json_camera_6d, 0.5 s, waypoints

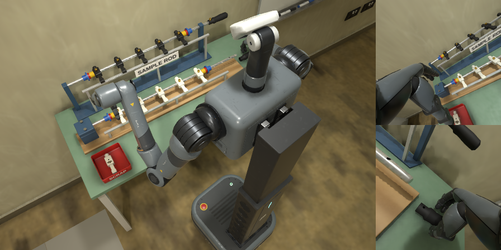R 352 -421 1850, 5 52 85, -55 -70 46, 46, tips 17 16 123, 26 78 125, 6 78 125, -13 40 66. L -313 -70 1262, 4 53 85, 63 65 -43, 96, tips 17 13 122, 29 -106 123, 6 -107 125, -18 -107 121. Base. Camera 1390, -4 -53 -85
{"right": {"position": [0.352, -0.421, 1.850], "rotation": [-0.834, 0.490, -0.253, -0.549, -0.697, 0.461], "gripper": 0.046, "thumb": [0.017, 0.016, 0.123], "index": [0.026, 0.078, 0.125], "middle": [0.006, 0.078, 0.125], "ring": [-0.013, 0.040, 0.066]}, "left": {"position": [-0.313, -0.070, 1.262], "rotation": [0.778, -0.549, 0.304, 0.627, 0.647, -0.435], "gripper": 0.096, "thumb": [0.017, 0.013, 0.122], "index": [0.029, -0.106, 0.123], "middle": [0.006, -0.107, 0.125], "ring": [-0.018, -0.107, 0.121]}, "base": [0.000, 0.000, 0.000]}

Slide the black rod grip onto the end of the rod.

{"right": {"position": [0.352, -0.417, 1.856], "rotation": [-0.834, 0.491, -0.252, -0.549, -0.698, 0.459], "gripper": 0.039, "thumb": [0.017, 0.022, 0.123], "index": [0.026, 0.072, 0.125], "middle": [0.006, 0.072, 0.125], "ring": [-0.013, 0.040, 0.066]}, "left": {"position": [-0.313, -0.070, 1.262], "rotation": [0.778, -0.550, 0.304, 0.627, 0.647, -0.435], "gripper": 0.096, "thumb": [0.017, 0.013, 0.122], "index": [0.029, -0.106, 0.123], "middle": [0.006, -0.107, 0.125], "ring": [-0.018, -0.107, 0.121]}, "base": [0.000, 0.000, 0.000]}
